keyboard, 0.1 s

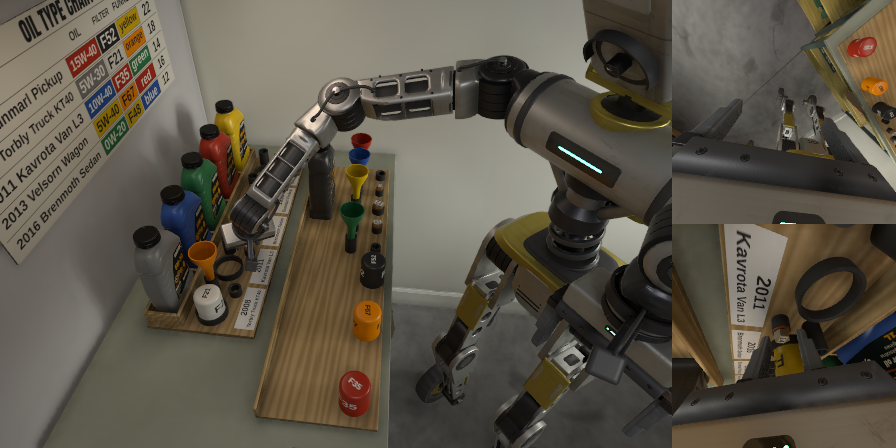R -212 763 729, -20 86 46, -92 -1 -39, 36. L 277 457 232, 0 100 0, -50 0 86, 110. Base. Camera 812, 0 69 72, 100 0 0

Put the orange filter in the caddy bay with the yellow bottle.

R> r4
